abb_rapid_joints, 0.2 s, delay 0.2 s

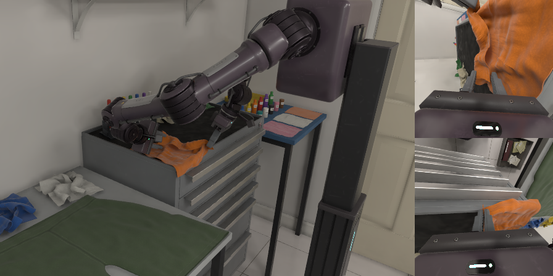R joints 68 16 -105 109 -56 -45 157, 361 69 996, 33 26 -91, -25 95 18, 2. L joints 42 44 -58 61 -63 36 95, 511 169 997, 4 -88 -47, -2 47 -88, 34. Torso joints 929. Base. Camera -286 1139 1545, 49 -78 -39, -83 -55 7
T_ROB_R: MoveAbsJ [68.3,15.9,-104.6,108.6,-56.4,-45.3,157.1], vmax, fine, tool0;
T_ROB_R: g_MoveTo 2.5;
T_ROB_L: MoveAbsJ [41.8,44.0,-57.5,61.0,-63.5,36.3,94.9], vmax, fine, tool0;
T_ROB_L: g_MoveTo 33.9;
Set_torso [929.2];
Set_base [0.0,0.0,0.0];

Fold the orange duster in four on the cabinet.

T_ROB_R: MoveAbsJ [68.3,16.0,-104.6,108.6,-56.4,-45.3,157.0], vmax, fine, tool0;
T_ROB_R: g_MoveTo 1.8;
T_ROB_L: MoveAbsJ [41.9,44.0,-57.5,61.0,-63.6,36.4,94.8], vmax, fine, tool0;
T_ROB_L: g_MoveTo 0.0;
Set_base [0.0,0.1,0.0];
